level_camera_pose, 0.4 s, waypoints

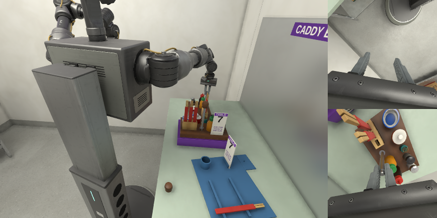R 326 504 1077, 0 100 0, -92 0 38, 13. L -318 286 1058, 0 100 0, -81 0 -58, 60. Base. Camera 1507, 0 51 86, 100 0 0
R581626519500600500408500538013 L421572514500600500419500442060 B500500500

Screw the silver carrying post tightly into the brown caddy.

R582626519500600500470500595000 L421572515
